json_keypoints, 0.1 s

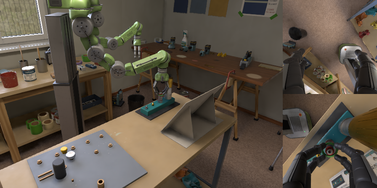R 569 -146 131, 0 0 -100, 100 -7 0, 20, tips 19 -16 146, 18 19 147, -18 20 146, -18 -20 147. L 416 457 232, 0 0 -100, 0 -100 0, 126, tips 18 74 147, 18 -74 147, -18 -74 147, -18 74 147. Base. Camera 360 -1446 751, 5 90 -44, 100 -4 2
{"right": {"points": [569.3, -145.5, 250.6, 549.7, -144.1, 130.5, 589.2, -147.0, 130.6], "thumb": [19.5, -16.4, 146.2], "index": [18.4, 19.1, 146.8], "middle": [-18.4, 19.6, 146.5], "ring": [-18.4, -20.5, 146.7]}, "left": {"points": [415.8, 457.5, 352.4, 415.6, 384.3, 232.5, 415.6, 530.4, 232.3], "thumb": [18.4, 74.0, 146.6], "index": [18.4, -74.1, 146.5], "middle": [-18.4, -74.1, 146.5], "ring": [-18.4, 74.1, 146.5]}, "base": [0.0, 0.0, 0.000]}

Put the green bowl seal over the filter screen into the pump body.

{"right": {"points": [569.3, -145.8, 229.9, 557.4, -144.8, 109.8, 581.9, -146.6, 109.9], "thumb": [18.5, -7.2, 142.4], "index": [18.4, 4.2, 140.9], "middle": [-18.4, 5.6, 141.6], "ring": [-18.4, -5.3, 140.8]}, "left": {"points": [415.7, 457.2, 352.5, 415.5, 384.1, 232.5, 415.6, 530.2, 232.4]}, "base": [-0.1, 0.0, 0.000]}
